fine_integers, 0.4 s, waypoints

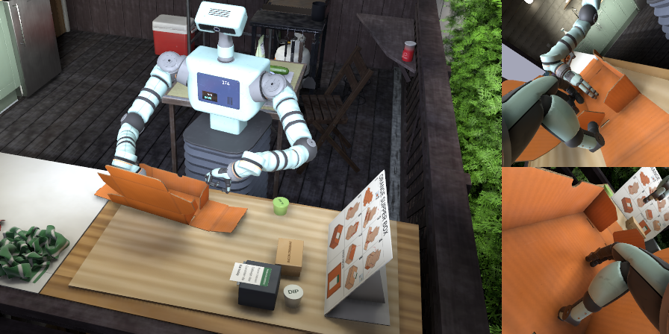R 538 -39 22, 1 3 -100, -16 99 2, 81, tips 13 -6 102, 18 89 104, 4 90 105. L 507 192 137, 1 -21 -98, 0 98 -21, 22, tips 14 -15 90, 13 -64 92, 5 -36 63. Base. Camera 1875 840 1263, -77 -30 -56, -38 92 4
53789,-3900,2211,-2577,31187,405,8060,1309,-618,10208,1759,8933,10391,350,8967,10522,50746,19183,13705,-6,31145,-3316,2239,1395,-1522,9048,1330,-6403,9188,519,-3639,6251,0,0,0

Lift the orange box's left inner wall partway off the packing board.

53700,-3985,1098,-2669,31239,20,8060,1513,-625,10205,1766,8939,10389,436,9098,10621,50830,23739,16435,43,31161,-3394,2249,1385,-1500,9054,1302,-6415,9080,466,-3635,6214,22,16,-4
